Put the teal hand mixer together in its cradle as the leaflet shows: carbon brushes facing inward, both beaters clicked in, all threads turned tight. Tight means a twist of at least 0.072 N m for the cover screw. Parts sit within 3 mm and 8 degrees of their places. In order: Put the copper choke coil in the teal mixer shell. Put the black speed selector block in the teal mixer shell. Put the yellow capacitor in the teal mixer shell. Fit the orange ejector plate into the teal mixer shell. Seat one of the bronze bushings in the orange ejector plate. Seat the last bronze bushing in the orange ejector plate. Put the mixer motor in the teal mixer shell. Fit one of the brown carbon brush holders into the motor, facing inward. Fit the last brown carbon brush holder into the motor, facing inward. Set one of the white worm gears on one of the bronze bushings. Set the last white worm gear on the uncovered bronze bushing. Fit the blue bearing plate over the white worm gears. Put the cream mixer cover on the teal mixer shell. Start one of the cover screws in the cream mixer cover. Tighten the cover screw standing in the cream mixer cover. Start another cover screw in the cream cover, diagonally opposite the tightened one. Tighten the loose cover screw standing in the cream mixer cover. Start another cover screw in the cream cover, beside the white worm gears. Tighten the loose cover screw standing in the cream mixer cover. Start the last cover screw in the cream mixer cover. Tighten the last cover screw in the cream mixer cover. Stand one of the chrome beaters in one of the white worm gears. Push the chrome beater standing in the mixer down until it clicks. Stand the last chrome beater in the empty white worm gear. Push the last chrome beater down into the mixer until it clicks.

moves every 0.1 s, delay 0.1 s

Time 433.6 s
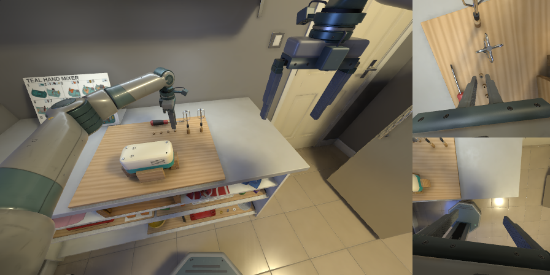C544 R556555327500600500600500499128e633506295 L456622401500600500507500400025e403559333

L500508499
L500512499
L500512499
L500510499
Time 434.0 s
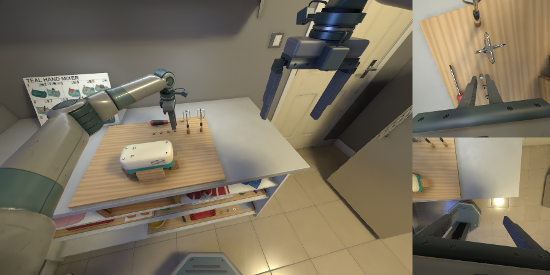C544 R556555327500600500600500499128e633506295 L456625401500600500507500400025e404561333

L500508499
hold
hold
hold
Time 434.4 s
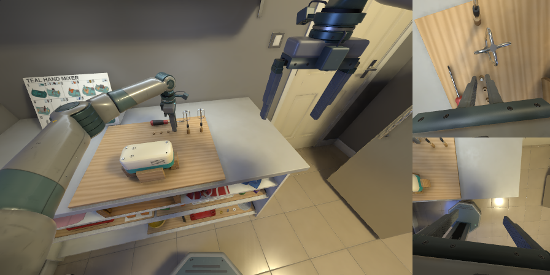C544 R556555327500600500600500499128e633506295 L456627402500600500507500400025e404562333

L499499498500500500475
hold
hold
L500499499
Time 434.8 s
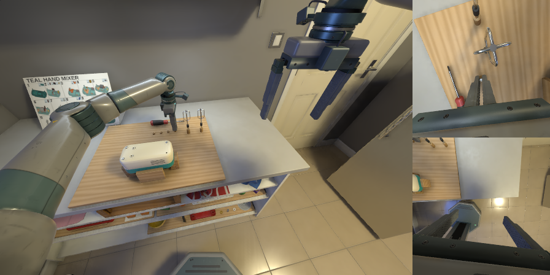C544 R556555327500600500600500499128e633506295 L456627401500600500507500400008e404562333

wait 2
L500489499
L500479497500498500500
L500471491500490500500e497485500
L501468482500480500500e490484497
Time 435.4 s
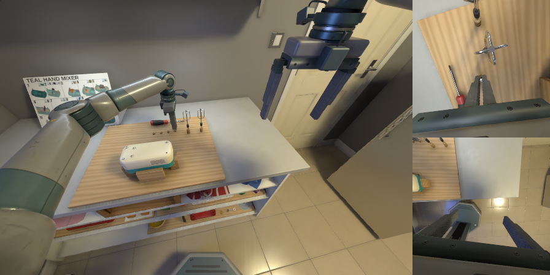C544 R556555327500600500600500499128e633506295 L456622400500600500513500401008e403560333

L502468471500467500500e483485494
L503467463500457500500
L504468456499450500500
L504468452499445500500
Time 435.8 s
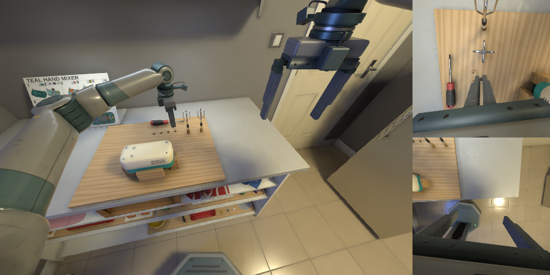C544 R556554327500600500600500499128e633506295 L457613391500600501549501413008e396555331

L504469450499442499500
L505470449499441499500e482490491
L505472449499441499500e483484491
L505473449498441499500e485473491
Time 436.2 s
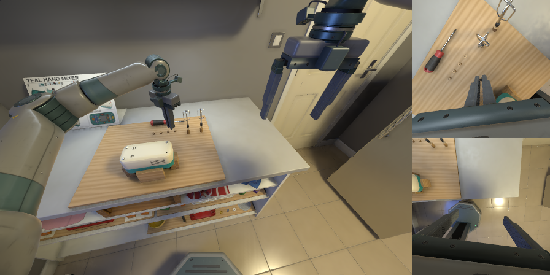C544 R556555327500600500600500499128e633506295 L458604375500600501592501460008e389552327

L505474449498440499500e485472490
L505476449498440499500e488476491
L505477449499440500500e488481491
L505478449499441500500e491480492
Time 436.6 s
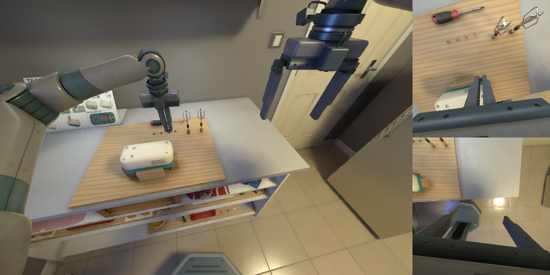C544 R556555327500600500600500499128e633506295 L460595360500600501597500524008e384544324

L505479449499441500500
L505482450499441499500
L504486453499444499500
L504491457499450499500
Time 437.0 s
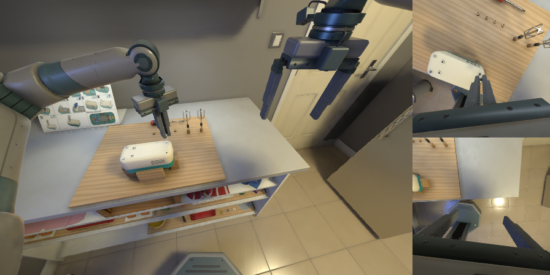C544 R556555327500600500600500499128e633506295 L462590345500600501563499578008e381537321

L503499465499460500500
L503505474499471500500
L501506485499482500500
hold
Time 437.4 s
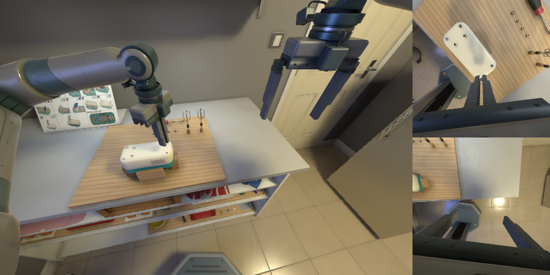C544 R556555327500600500600500499128e633506295 L462590336500600501530500595008e380535320

L500501496
hold
hold
hold
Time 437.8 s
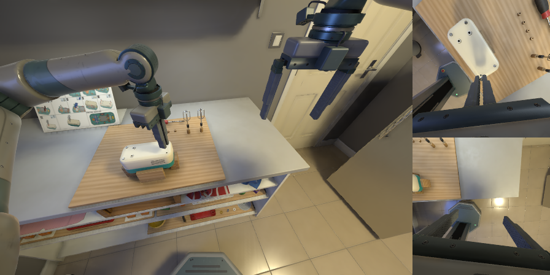C544 R556555327500600500600500499128e633506295 L462591335500600500527500596008e380535320

L499505498500493500500
L499511497500486500500
L499514497500487500500
L499513497
L499510498
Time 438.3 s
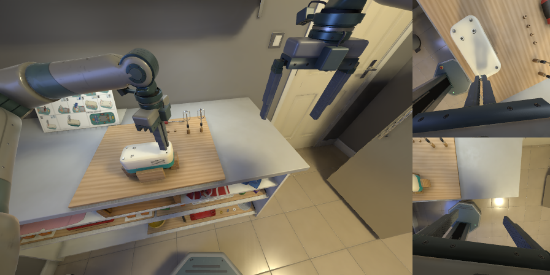C544 R556555327500600500600500499128e633506295 L462594334500600500516500599008e380537320

L500508499
L500508499
L500508499
hold
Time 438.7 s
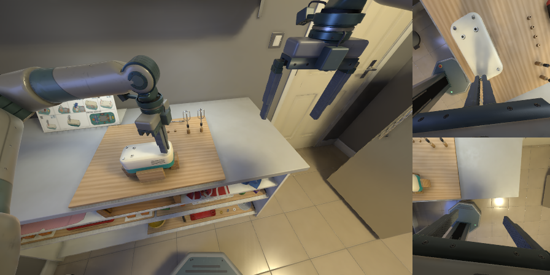C544 R556555327500600500600500499128e633506295 L462597334500600500515500599008e379539320

hold
hold
hold
L500502499500499500500
L500504499
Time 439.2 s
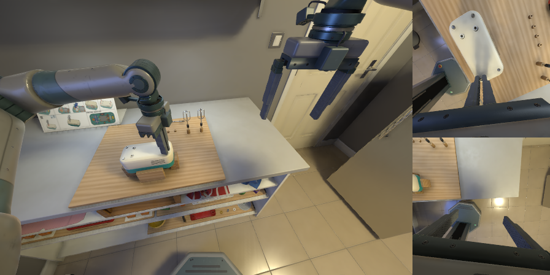C544 R556555327500600500600500499128e633506295 L462598334500600500515500599008e379539320

L500505499
L500504499500501500500
L500502499500509500500
L500501499500520500500
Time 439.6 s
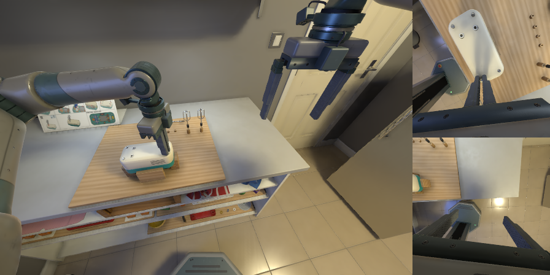C544 R556555327500600500600500499128e633506295 L462600334500600500516500599008e379540320

L500501499500539500500
L500501499500556499500
L500501499500568499500e500509501
L500501499500573500500
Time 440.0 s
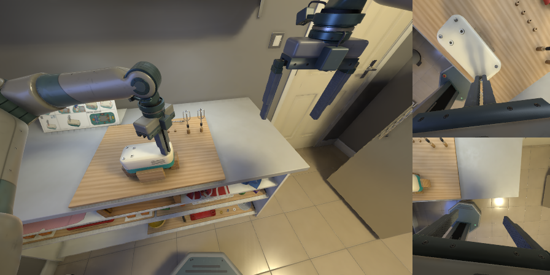C544 R556555327500600500600500499128e633506295 L462600335500600500555500584008e379542321

L500501499500575500500
L500501499500576500500
L500501499500577500500
L500501499500577500500
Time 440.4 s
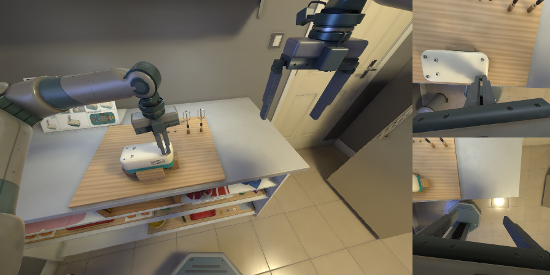C544 R556555327500600500600500499128e633506295 L462600335500600500599500517008e380545321

L500501499500577500500
L500501498500576500500e502510502
L500501498500576500500
L500501498500576500500
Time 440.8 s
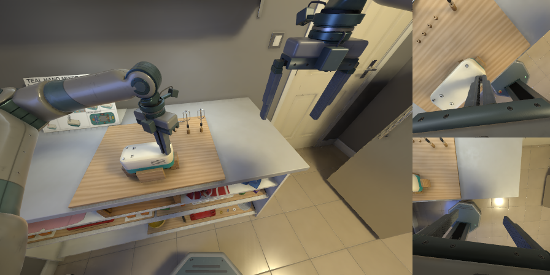C544 R556555327500600500600500499128e633506295 L463600335500600500579500438008e380548322

L500501498500577500500
L500501498500577500500
L500501498500577500500e500509501
L499501498500577500500
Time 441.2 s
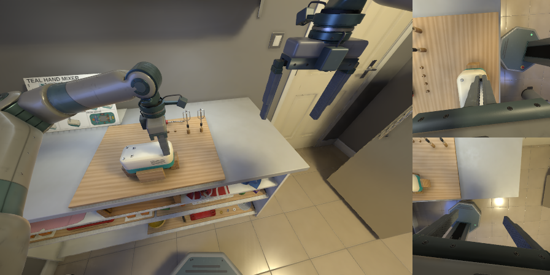C544 R556555327500600500600500499128e633506295 L463600335500600500507500400008e381551323

L499501498500577500500
L499501498500576500500
L499501498500576500500
L499501498500576500500
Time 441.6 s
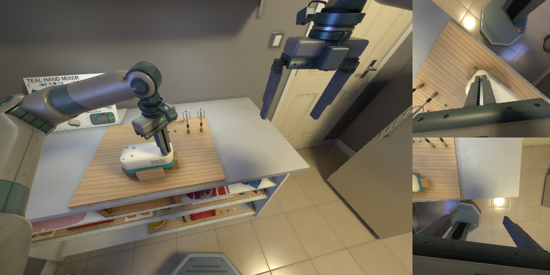C544 R556554327500600500600500499128e633506295 L463600334500600500423500436008e381553323

L499501499500577500500e502509501
L499501499500577500500
L499501499500577500500
L499501499500577500500
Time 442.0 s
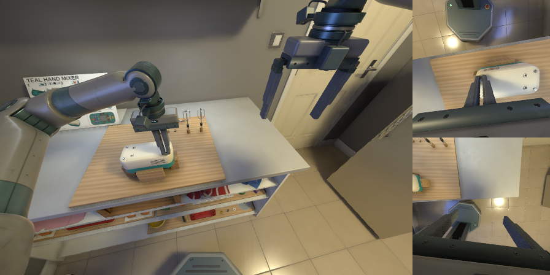C544 R556554327500600500600500499128e632506295 L463599334500600500400500504008e382555323

L499501499500576500500
L499501499500575500500e501504500
L499501499500567500500e497490498
Re499500502 L499501499500556500500e494477496
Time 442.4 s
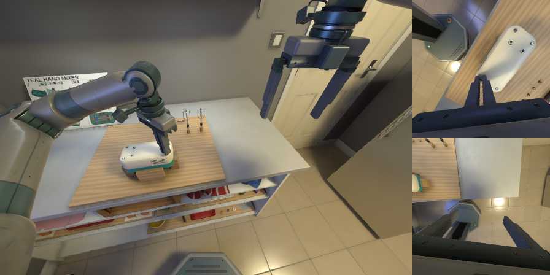C544 R556554327500600500600500499128e633506295 L462599334500600500435500576008e382556323

L500501499500537500500
L500500499500521500500
hold
hold
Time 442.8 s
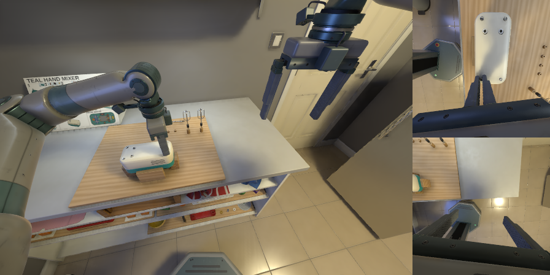C544 R556555327500600500600500499128e633506295 L462600334500600500471500596008e381552322

hold
hold
L500500499500491500510e501496500
L501499499500479500507
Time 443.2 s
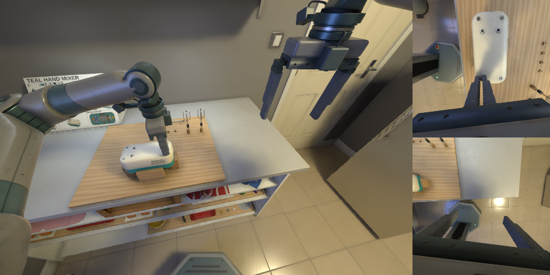C544 R556555327500600500600500499128e633506295 L462600334500600500472500596008e381551322

L501499499500460500500
L500498499500444500500
L500499499500432500500
L500499499500427500500e497490498
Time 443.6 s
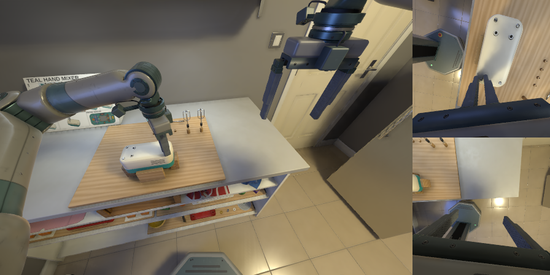C544 R556555327500600500600500499128e633506295 L463600334500600500426500567015e381549322

L500499499500425500500
L500499499500425500500
L499499499500424500500
L499499499500424500500
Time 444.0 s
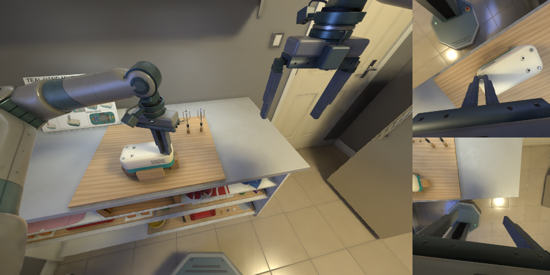C544 R556554327500600500600500499128e632506295 L463599334500600500400500491015e380545321

L499499499500424500500
L500499499501424500500
L500499499500424500500e498490498
L500499499500424500500
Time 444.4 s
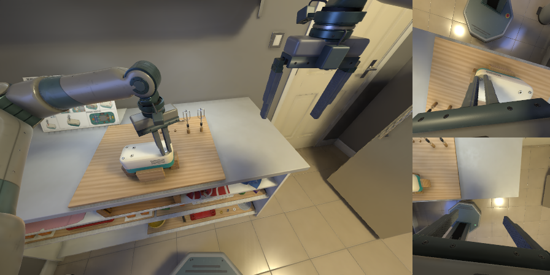C544 R556554327500600500600500499128e633506295 L463599334500600500440500420015e380543321

L500499499500424500500
L500499499500424500500
L500499499500424500500e499489498
L500499499500425500500
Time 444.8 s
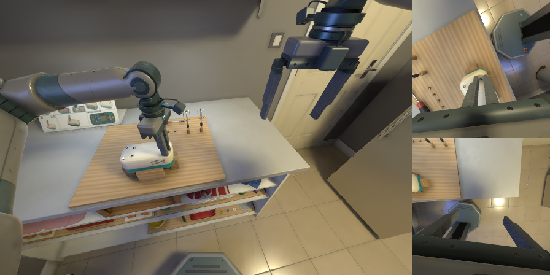C544 R556555327500600500600500499128e633506295 L463599334500600500520500402015e379540320

L499499498500425500500
L500499498500424500500
L500500498500424500500
L500499499500424500500e499490498
